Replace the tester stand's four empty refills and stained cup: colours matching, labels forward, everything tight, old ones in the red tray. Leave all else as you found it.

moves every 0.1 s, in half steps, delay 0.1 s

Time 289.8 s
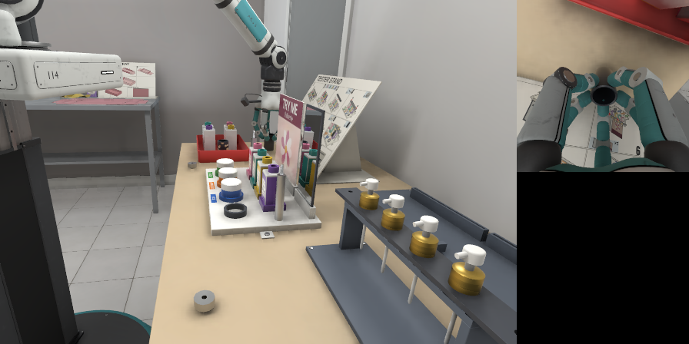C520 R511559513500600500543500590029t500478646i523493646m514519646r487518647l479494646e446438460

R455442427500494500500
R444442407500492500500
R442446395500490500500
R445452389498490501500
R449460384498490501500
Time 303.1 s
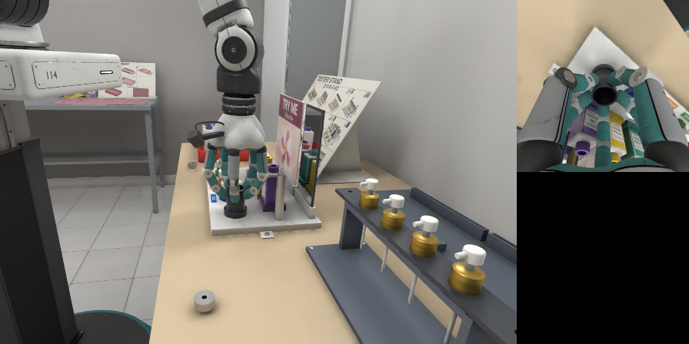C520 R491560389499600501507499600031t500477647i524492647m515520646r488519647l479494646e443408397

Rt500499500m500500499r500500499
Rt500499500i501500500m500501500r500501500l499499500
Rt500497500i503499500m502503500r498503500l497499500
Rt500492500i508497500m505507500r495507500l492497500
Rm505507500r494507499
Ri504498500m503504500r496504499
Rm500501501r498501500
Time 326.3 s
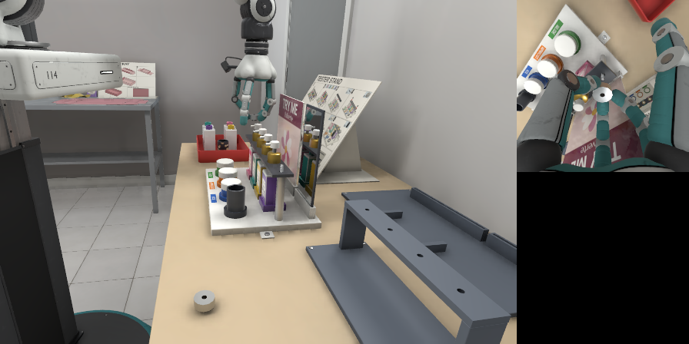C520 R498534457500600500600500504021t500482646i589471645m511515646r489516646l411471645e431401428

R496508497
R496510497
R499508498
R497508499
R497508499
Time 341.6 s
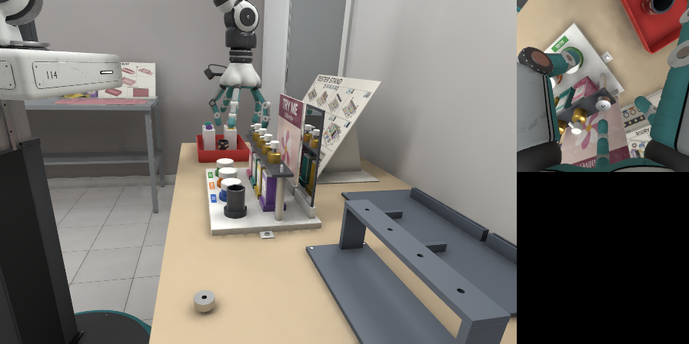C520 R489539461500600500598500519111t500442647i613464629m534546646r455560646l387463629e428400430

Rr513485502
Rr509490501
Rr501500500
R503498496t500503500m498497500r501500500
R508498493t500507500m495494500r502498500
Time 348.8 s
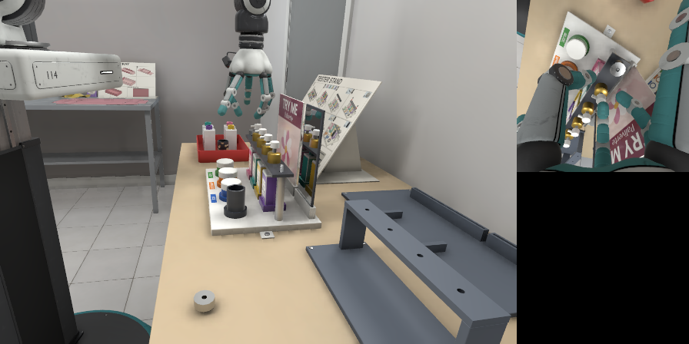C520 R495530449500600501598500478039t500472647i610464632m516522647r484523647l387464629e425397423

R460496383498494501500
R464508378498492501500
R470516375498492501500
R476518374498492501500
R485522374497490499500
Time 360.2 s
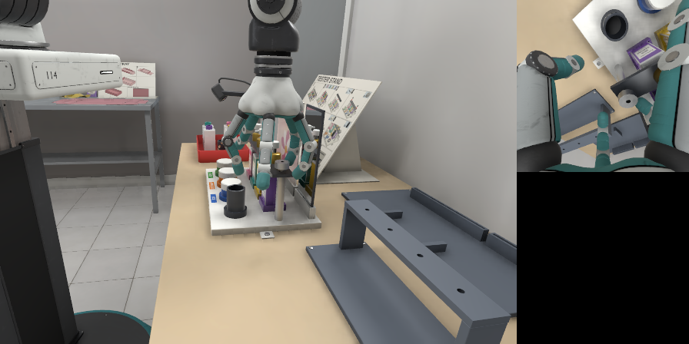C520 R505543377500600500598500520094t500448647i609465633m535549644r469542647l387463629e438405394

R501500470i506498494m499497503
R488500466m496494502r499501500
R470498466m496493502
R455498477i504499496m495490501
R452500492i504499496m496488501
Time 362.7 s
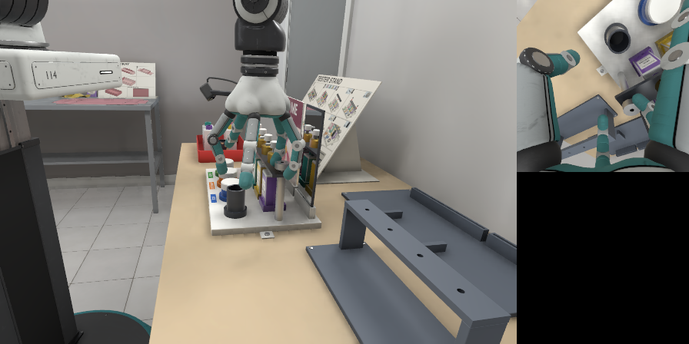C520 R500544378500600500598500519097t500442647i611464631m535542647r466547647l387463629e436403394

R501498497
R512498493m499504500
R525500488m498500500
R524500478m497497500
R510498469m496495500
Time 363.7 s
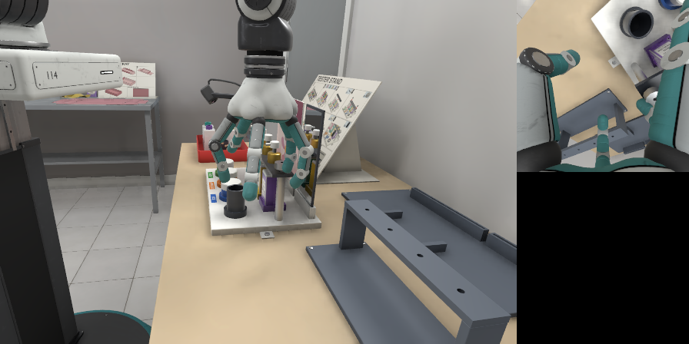C520 R501544369500600500598500518101t500442647i611464631m533550647r466547647l387463629e436404390

R491500537m501499500
R513500543m501502500
R529498536
R536498516m502508501
R537500496m502510501
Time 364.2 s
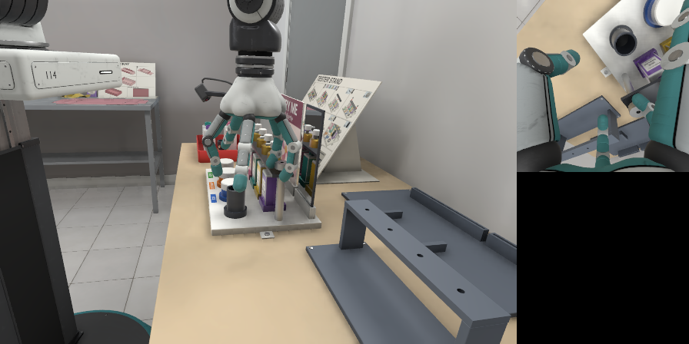C520 R499544377500600500598500519096t500442647i611464631m533540646r466547647l387463629e436403394

R529498477m501510500
R515498464
R491498459m494503500
R469498460m491500500
R455498472m489495500
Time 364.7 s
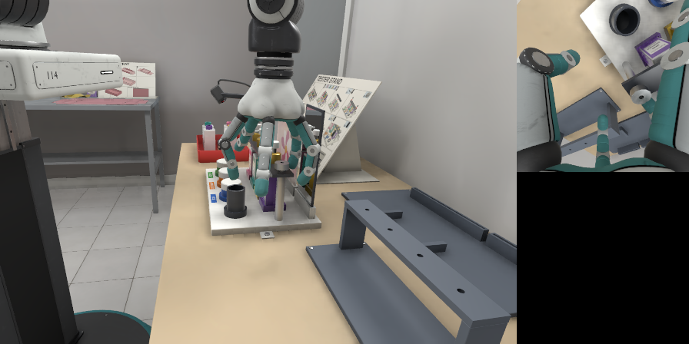C520 R505544372500600500598500519107t500442647i611464631m541555646r466547647l387463629e438406392

R451498490m491490500
R467500518m495489500
R491500537m500494501
R514500542m503497501
R529500536m506503501
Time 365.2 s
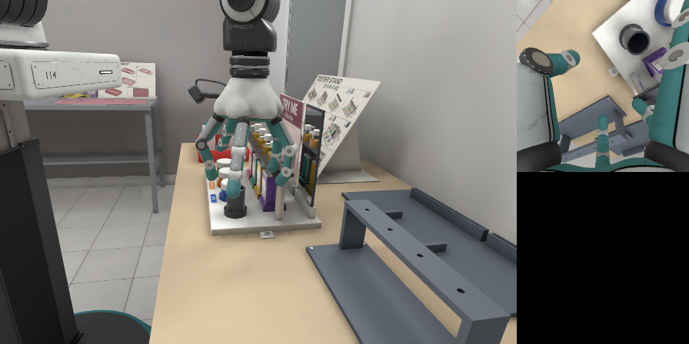C520 R497544373501600500598499518096t500442647i611464631m527545646r466547647l387463629e434403392

R536500519m510509501
R537500498m508515501
R531500478m507514501
R516498464m499514500
R490498457m495508500
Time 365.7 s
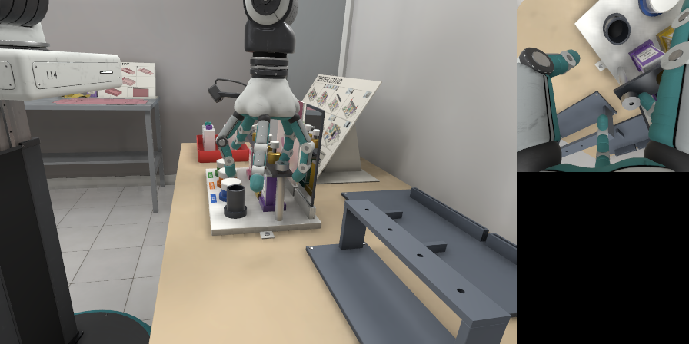C520 R505544376500600500598500519103t500442647i611464631m542546647r466547647l387463629e439405393

R471498459m494502500
R456498474m492496500
R452498492m493490500
R467500518m493488500
R489500538m497490500
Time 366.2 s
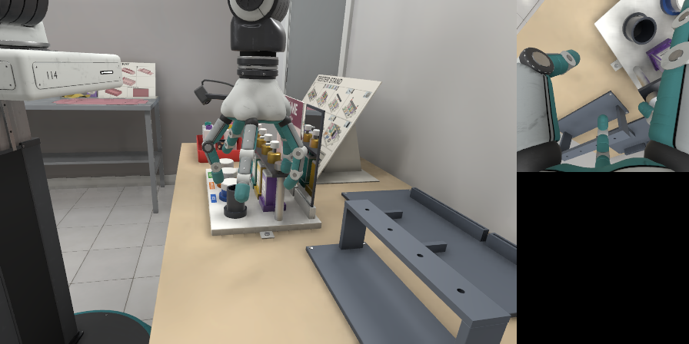C520 R498544369501600500598499518104t500442647i611464631m532557646r466547647l387463629e435403390

R513500543m500495500
R528500537m508498501
R537502521m513505502
R538502502m514514503
R527502494m512519503
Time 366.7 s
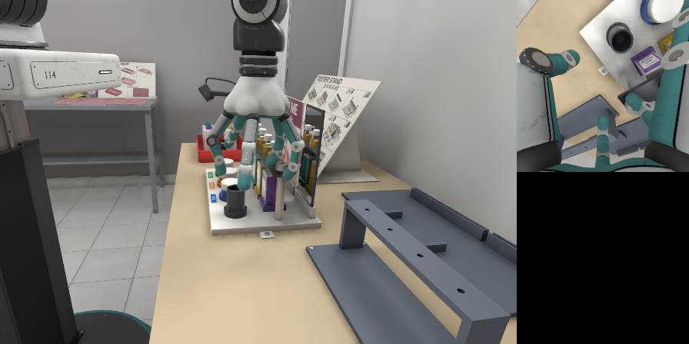C520 R501544377500600500598500518089t500442647i611464631m529530644r466547647l387463629e437404394

Rm504521502
Rm499515500
R498498496m496504500
R498498496m495497500
R503498485m495494500
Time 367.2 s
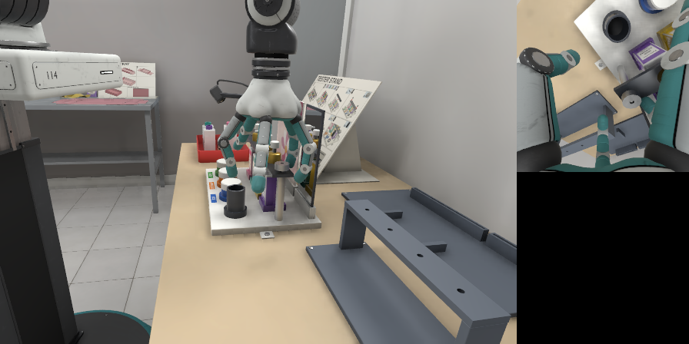C520 R505544377500600500598500518105t500442647i611464631m540553647r466547647l387463629e439405394

R504498470
R489498463m495495500
R471498464m495493500
R454498475m494490500
R450498493m496489500
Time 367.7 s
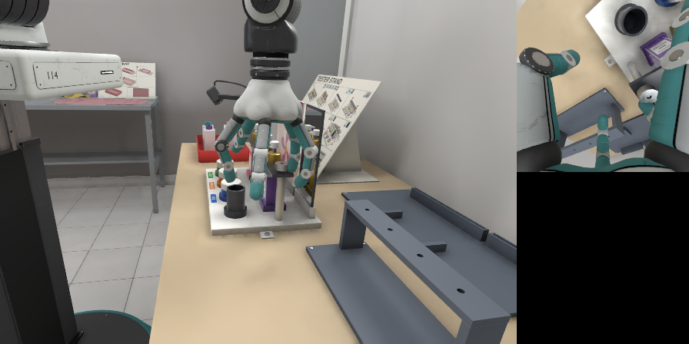C520 R503544370500600500598500518104t500442647i611464631m535554647r466547647l387463629e438405391

R469500517m499492499
R493498536m501500500
R514500542m502503500
R528500537
R536500519m503508501
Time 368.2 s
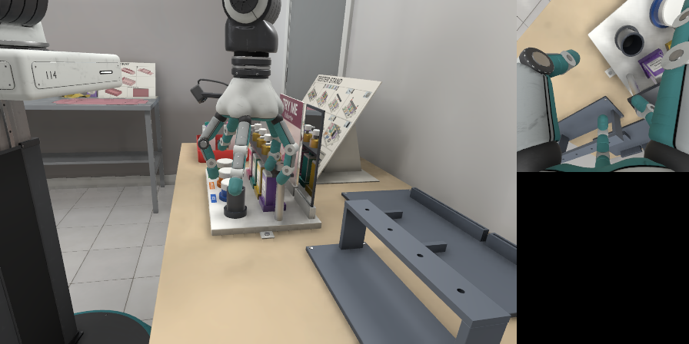C520 R498544375500600500598500518095t500442647i611464631m531540646r466547647l387463629e435403393

R537498496m503511501
R530498476m502511501
R515498464m498509500
R491498459m494504500
R471496459m491500500
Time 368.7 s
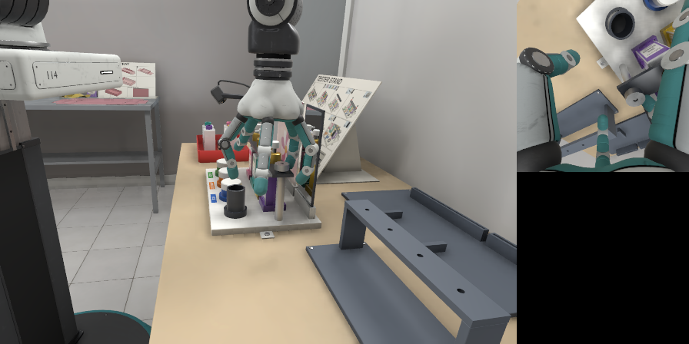C520 R505544374500600500598500519105t500442647i611464631m542551647r466547647l387463629e439406392

R455498472m489495500
R451498490m491489500
R466498517m495488500
R491498537m500493500
R514500542m503497500
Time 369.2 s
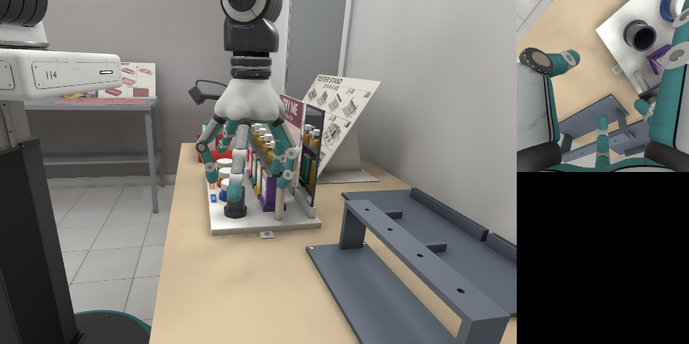C520 R497544370501600500598499518100t500442647i611464631m530550646r466547647l387463629e435403391

R529500536
R536500519m509508501
R537500498m507514502
R530500476m506514501
R516498464m501513501
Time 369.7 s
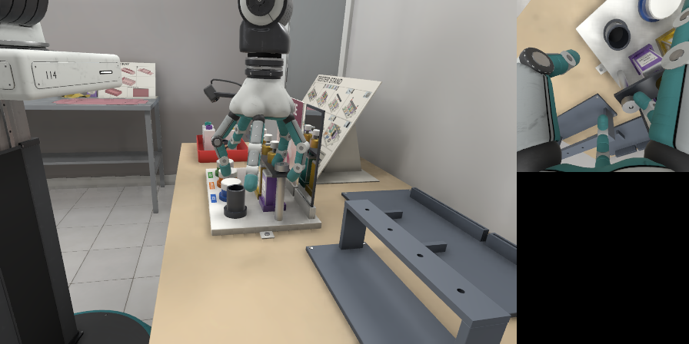C520 R502544378500600500598500519096t500442647i612464630m536537646r466547647l387463629e438405394

R495498457m495510500
R471498459m492502500
R455496472m489497500
R451496486m486488501
R463490495m487484501
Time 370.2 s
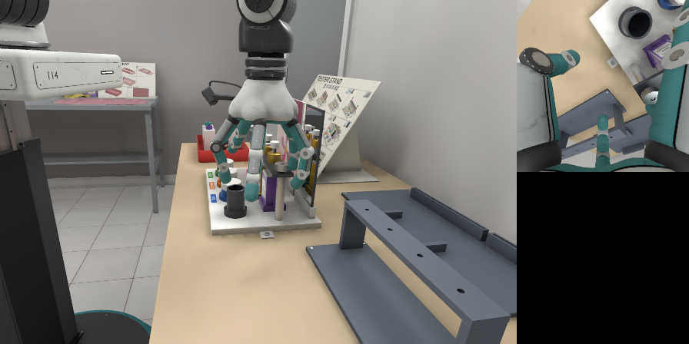C520 R501544369501600500598499518111t500442647i612464630m539565645r466547647l387463629e437404390

R485482497m493485500
R497478499i502499498m501492501
R500476500m505497501
R499484498m506500501
Ri500500499
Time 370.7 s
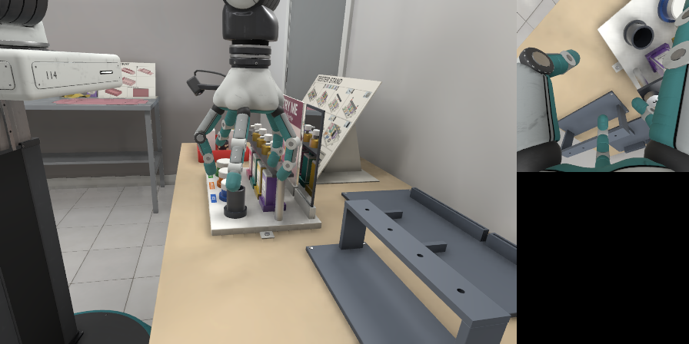C520 R497540369500600500598500518098t500442647i612464630m531546647r466547647l387463629e432401391

hold
R497498499
R498498501t500502500m499498500r501499500
R504498507500494500500t500505500m497495500r503496500
R511498512500490500500t500508500m495493500r505493500
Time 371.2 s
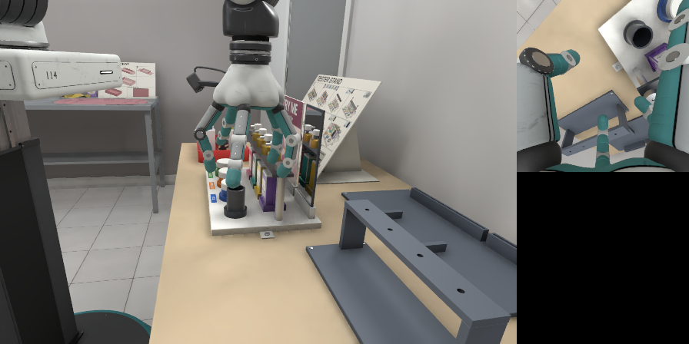C520 R497539369500600500598500518099t500442647i609465633m533547647r466547647l387463629e432401391

R512498514500490500500t500510500m494491500r507491500
R510500515500490500500t500511500m493491500r507490500
R512500514500488500500t500512500m493490500r507490500
R512498514500488500500t500512500m493490500r507490500
R512498514500488500500t500512500m493490500r507490500
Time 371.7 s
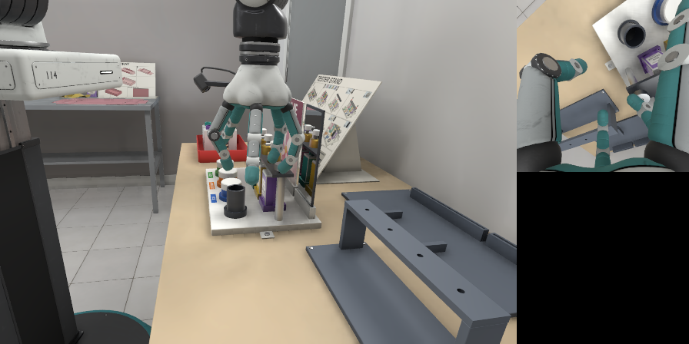C520 R500539372500600500596500527075t500455647i608465633m526537647r473537647l387463629e434402393

R512498514502488499500t500511500m493490500r507490500
R512498514502490499500t500503499m498498499r501498499
R512498514500490500500t500507498i503499497m496494498r504495498l502501502
R512498514500488500500t500503500i504498496m498497500r502498500l500500499
R512498514500488500500t500504500m498496500r502497500l500500499
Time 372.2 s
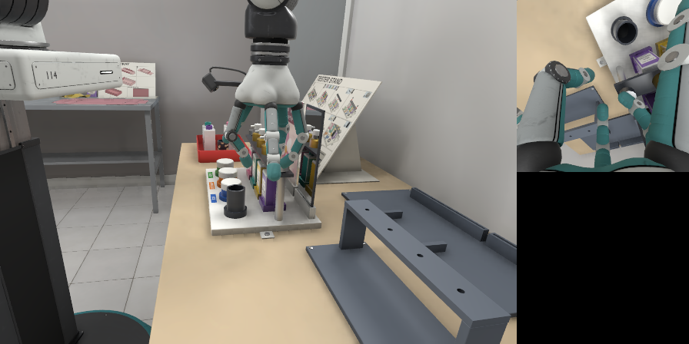C520 R504539376500600500592500538046t500469646i608465633m518525646r481526646l388463629e436403394

R512498514500490500500r502497501
R512498514499490498500t500504499i503499497m498497499r502497499l499500500
R510498515499488498500t500501500i503499497m499500500r500499500l499500500
R510498515502488499500i504499496r500499500
R512498514502488499500
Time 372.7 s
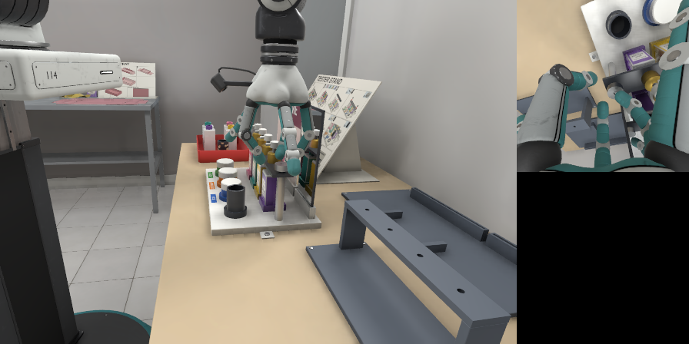C520 R508539381500600499588500548035t500475646i609464632m515521646r484521646l386463628e438404396

R512500514500490500500
R511506512500490500500i503499497l499499499
R509514511500492500500
R505522504
R500524500
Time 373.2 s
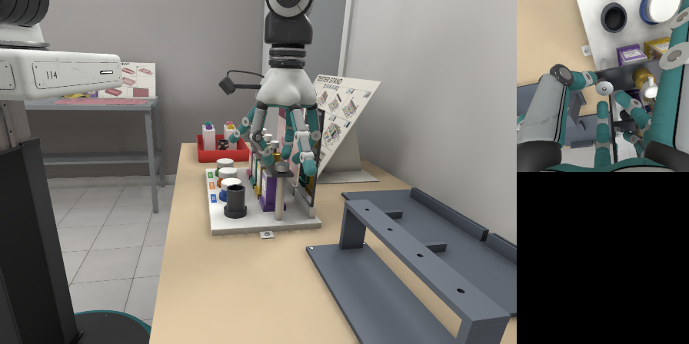C520 R511541384500600500583500556036t500474646i610464632m515522646r484521646l388464630e440406397

R497516499i504499496
hold
hold
Rt500501500i502499498m500499500r501499500
Rt500504500m498496500r503497500
hold
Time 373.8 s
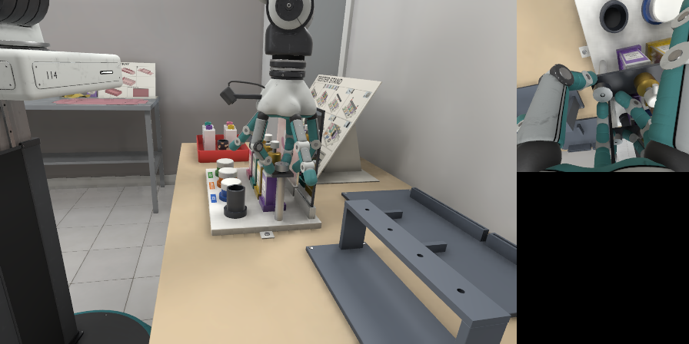C520 R512545385500600500583500556036t500474646i611464631m515521646r484521646l387463629e442408397

Rt500504500m497496500r503496500
Rt500504500m497496500r503496500
Rt500504500i502500498m497496500r503496500
Rt500504500m497496500r503496500
Rt500501500m499499500r501499500
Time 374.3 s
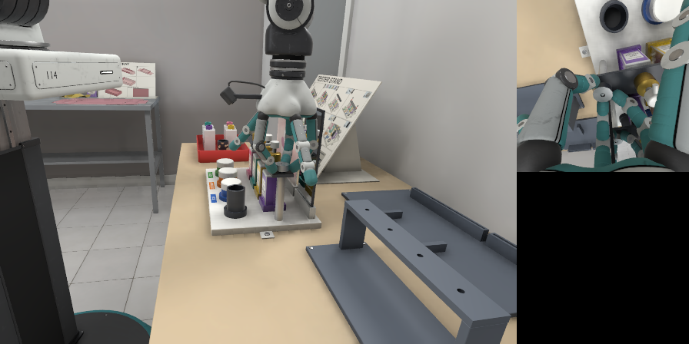C520 R512544385500600500583500556025t500480647i611464631m512516647r488517647l387463629e442408397

Rt500508496i501500499m496494496r505494496l501501501
Rt500516490i499500501m491488491r509488491l504502504
Rt500521486i496501504m489484488r511484488l507502506
R499498498500510500500t500520487i494502505
R499496498500524500500t500520488i494502505m490485490l506502505
R499496498500528500500i494502504r510484490l506502505
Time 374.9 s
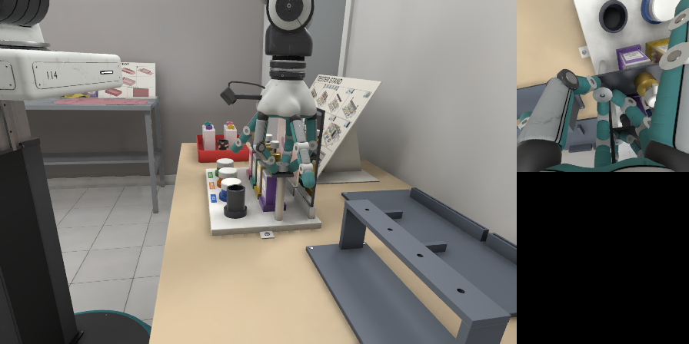C520 R512545385500600500583500556020t500482646i607465634m510515646r489515646l392465633e442408397

R499496498500528500500t500517490m490488491r508485491l506502505
R497496499500528500500t500513493i497501502m491491494r504487494l506502504
R497496499502530499500t500515492i495502503m489490493r504485493l503501502
R497496499502530499500t500517490i494502504m487489491r505483491
R497496499500526500500t500519488m486488490r507481489l503501502
